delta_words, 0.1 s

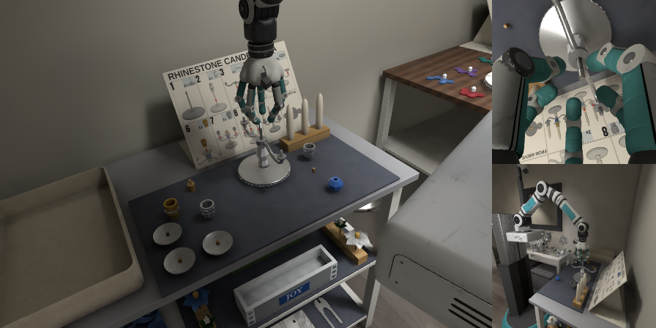R 3 399 759, -4 100 -4, -64 0 77, 42, tips 0 -27 147, 31 -10 146, 19 27 147, -16 22 147, -25 -8 146. Base. Camera 1437, -6 59 81, 99 10 0

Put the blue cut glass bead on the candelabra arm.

R right 17 up 24 near 11 tipnear 3 cw 9 tipleft 2 open 14t500492500i508497500m505506500r495507500l492497500 B500500500
